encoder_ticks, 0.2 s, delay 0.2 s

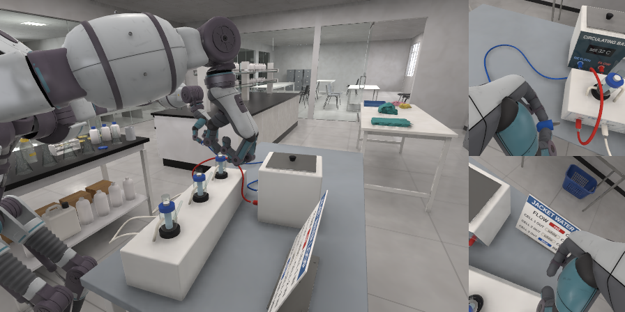R joints 136 35 -91 72 -87 98 -123, 839 -204 1160, -45 16 -88, 82 -31 -48, 10, tips 24 37 133, 26 79 136, 9 54 93. L joints 132 74 -96 112 -84 65 -114, 675 305 1037, -23 -54 -81, -89 -22 40, 3, tips 24 -41 132, 27 -72 134, 9 -56 78. Torso joints 397. Base. Camera 923 -753 1360, -9 94 -33, 100 9 -2
3601,2449,1011,2867,1058,3159,645,10,24,37,133,26,79,136,9,54,93,3545,2887,951,3319,1093,2793,750,3,24,-41,132,27,-72,134,9,-56,78,397,0,0,2048

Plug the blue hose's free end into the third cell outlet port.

3600,2445,1011,2862,1057,3160,644,10,24,37,133,26,79,136,9,54,93,3544,2886,950,3315,1095,2793,747,0,27,-52,128,29,-64,130,9,-56,78,397,-34,-27,2047
